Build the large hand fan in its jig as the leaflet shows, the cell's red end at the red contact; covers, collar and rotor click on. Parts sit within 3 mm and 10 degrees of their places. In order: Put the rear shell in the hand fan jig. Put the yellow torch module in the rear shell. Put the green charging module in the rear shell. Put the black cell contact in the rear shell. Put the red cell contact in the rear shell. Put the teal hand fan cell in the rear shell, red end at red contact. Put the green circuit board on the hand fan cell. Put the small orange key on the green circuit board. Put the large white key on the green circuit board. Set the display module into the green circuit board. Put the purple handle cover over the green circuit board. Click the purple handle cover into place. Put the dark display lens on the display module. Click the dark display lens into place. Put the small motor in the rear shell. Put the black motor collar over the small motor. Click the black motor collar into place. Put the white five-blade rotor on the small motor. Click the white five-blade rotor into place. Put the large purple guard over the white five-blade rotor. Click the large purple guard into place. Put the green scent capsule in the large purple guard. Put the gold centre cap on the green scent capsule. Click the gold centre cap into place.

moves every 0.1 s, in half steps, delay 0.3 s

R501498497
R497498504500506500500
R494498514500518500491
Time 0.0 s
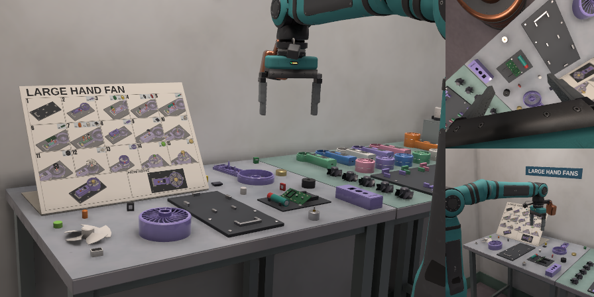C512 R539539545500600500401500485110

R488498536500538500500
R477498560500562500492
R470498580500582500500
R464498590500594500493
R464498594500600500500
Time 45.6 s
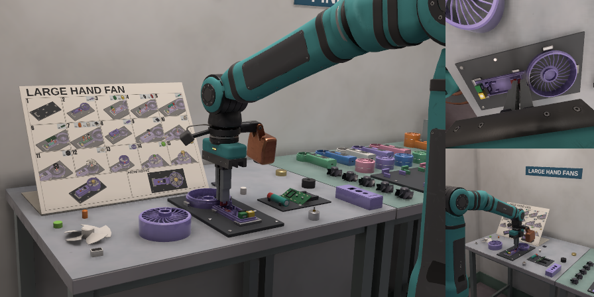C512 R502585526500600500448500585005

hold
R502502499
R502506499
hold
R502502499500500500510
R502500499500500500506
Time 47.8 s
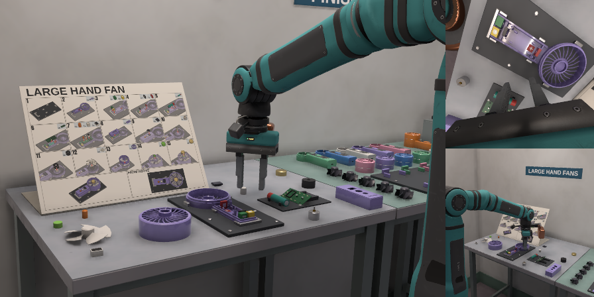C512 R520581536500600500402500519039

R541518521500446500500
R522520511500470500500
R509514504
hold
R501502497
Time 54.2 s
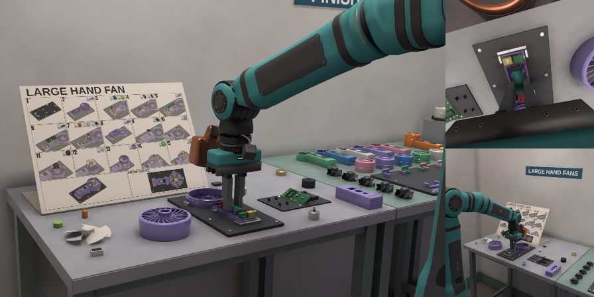C512 R508588518500600501415500447016

R502482499
R503466501501504502507
R511456508504514503500
R524456519509528504525
R543470538514550506500
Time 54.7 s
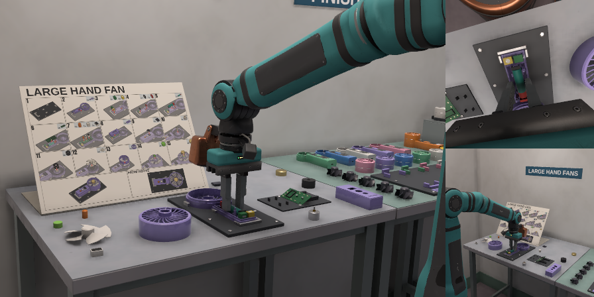C512 R508587518500600500415500447023

R559484555520570508518
R572494566525584505500
R578498569528590501519
R583498571529594498500
R583496571529594496516
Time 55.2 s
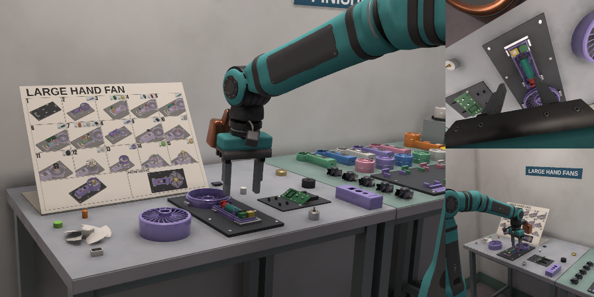C512 R515580526497599510403500477066

R587496569528594489500
R586496567526594486500
R584500564523590483500
R579504558520584482500
R562516544516566483500
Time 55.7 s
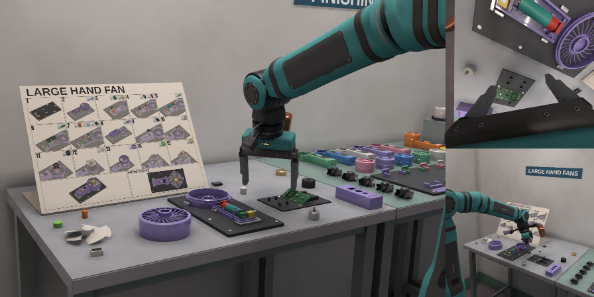C512 R533580541513596526411500545102

R546524530511546487500
R525524516507524492500
R512516505
hold
R502502499
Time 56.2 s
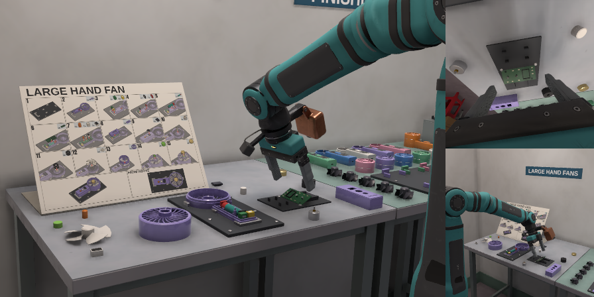C512 R546582551535590525443499582102

hold
hold
hold
hold
hold
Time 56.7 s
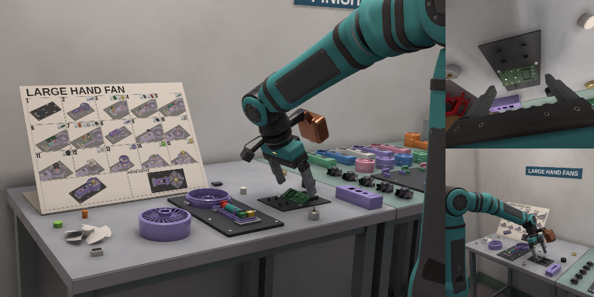C512 R547585552538589525447499585102

R501504497501502497492
R501510497503502496487
R501518497502502495500
R501522497
R502520499
R502516499
R500510500
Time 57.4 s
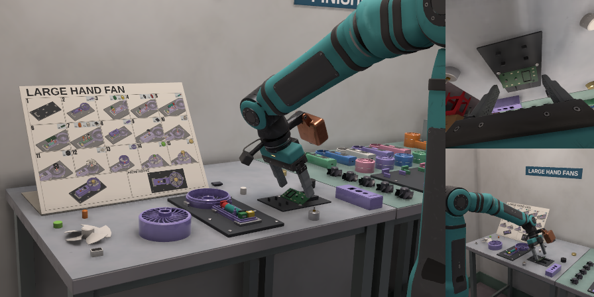C512 R547586552540588525447499585089

hold
hold
hold
R501498497500500500481
hold
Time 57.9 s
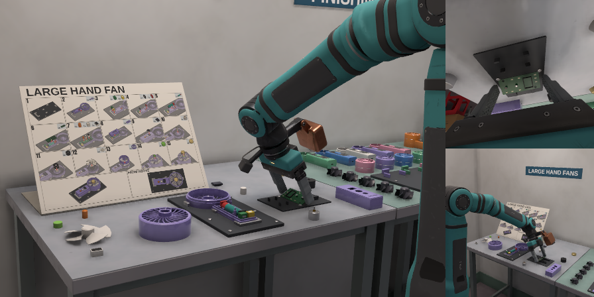C512 R547590552541588525448500585089

hold
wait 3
R502482499
R498464496
R484446483497500506500
R463440465493500513500
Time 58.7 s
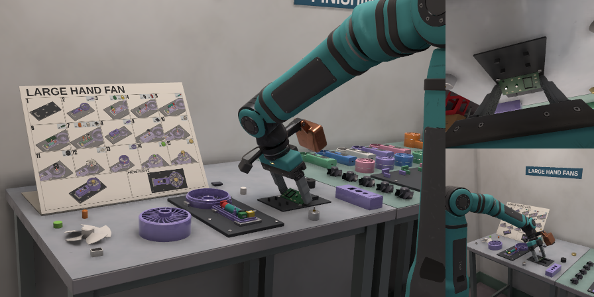C512 R547590552541588525448500585079

R434454440487500523500
R406472417482500530500
R384492401477500537500
R374498392476500540500
R374500392476500540500
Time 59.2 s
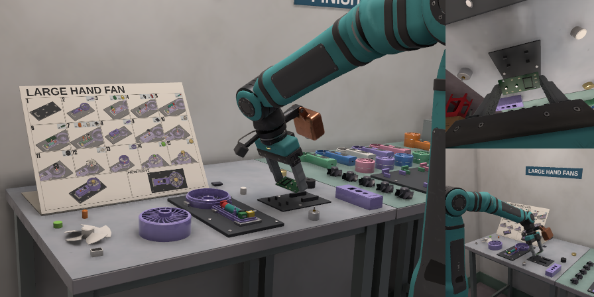C512 R542581547535591522448500585079

R384502398477500537500
R410508421480500531500
R439514444484500522500
R466514471
R485512485497500506500
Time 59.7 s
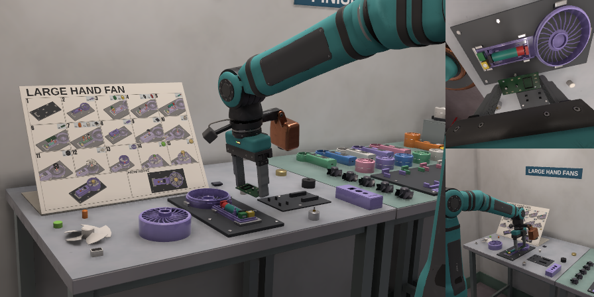C512 R514580524508600505448499585079

hold
R501502497
hold
hold
hold
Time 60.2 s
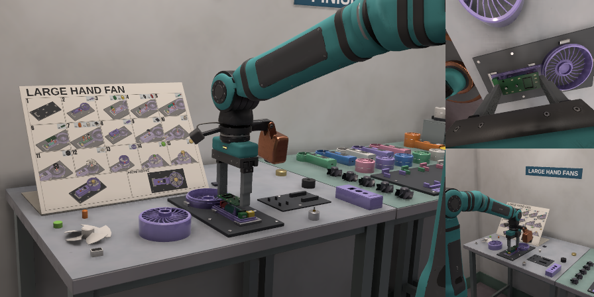C512 R508583518500600500448500585079

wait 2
R501500497
hold
R502502499
R502504499
R502508499
R501508497
R501506497
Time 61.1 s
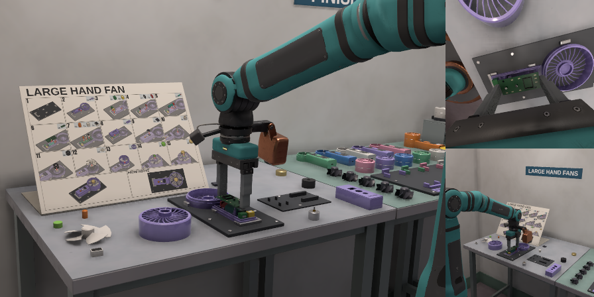C512 R508583518500600500448500585079

hold
hold
hold
R500498500498500501510
R500498500498500501506
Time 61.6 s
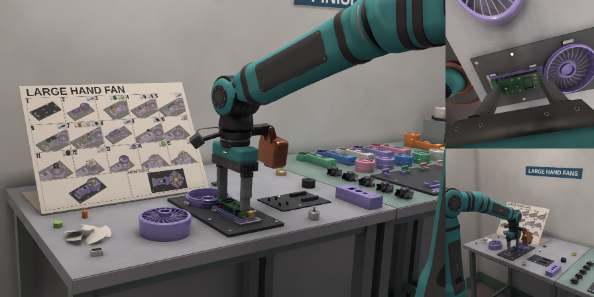C512 R508585518500600500448500585079

hold
hold
R502494499
R502482499
R496468497503500501496
R478466496
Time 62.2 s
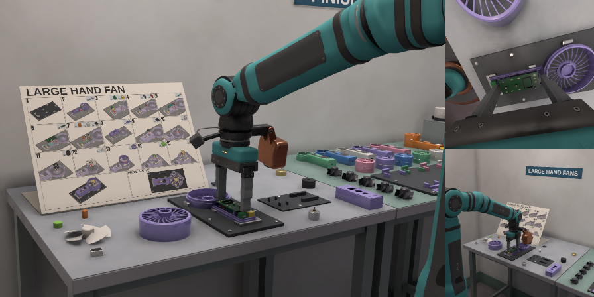C512 R508585518500600499448500585085

R452472496500500500488
R414484496
R379492494500500500488
R353496492500500500500
R343498491500500500488
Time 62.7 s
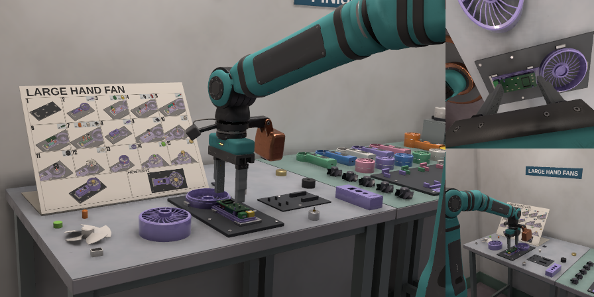C512 R504580518499600500448499585069

R339498491
R339498491501500502489
R337498492
R339498491
R344502493
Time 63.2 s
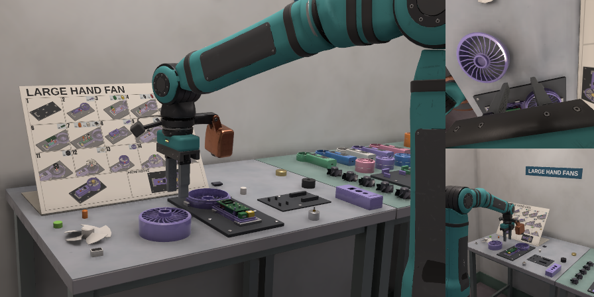C512 R475580517501600500448500585045

R358508492
R388520494498500501500
R423528496
R460526497
R486516499
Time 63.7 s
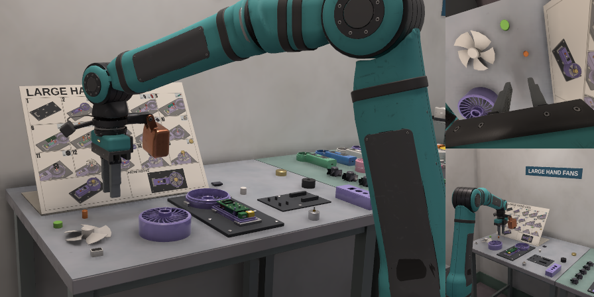C512 R437581515500600501448500585034

R497506499
hold
hold
R502498499
hold
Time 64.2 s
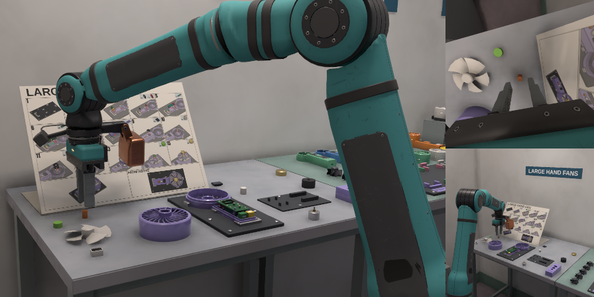C512 R430585515500600500448500585034

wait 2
R501504497500500500492
R498510496500500500487
R495518496
R497520495
R500518496
R501512497
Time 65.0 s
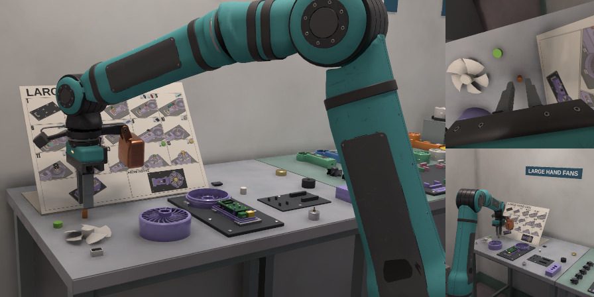C512 R429587515500600500448500585021

R502506499
R502502499
R502500499
hold
R502498499501500502488
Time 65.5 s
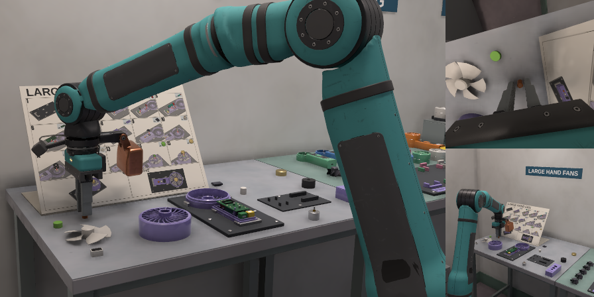C512 R429591514500600500448500585021

hold
R502496499
hold
hold
R502496499500500500497
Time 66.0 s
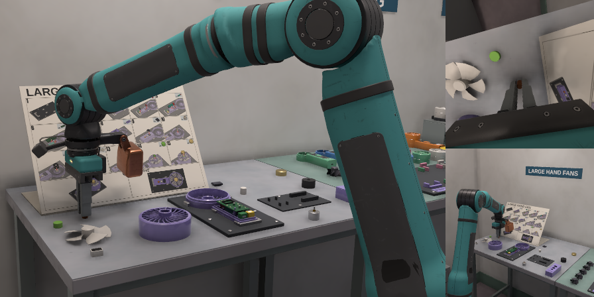C512 R429591515500600500448500585011

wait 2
R510482497500496500500
R521464498500492500500
R553438497500482500500
R584426496500470500500
R620438495500458500500
R644460493500448500500
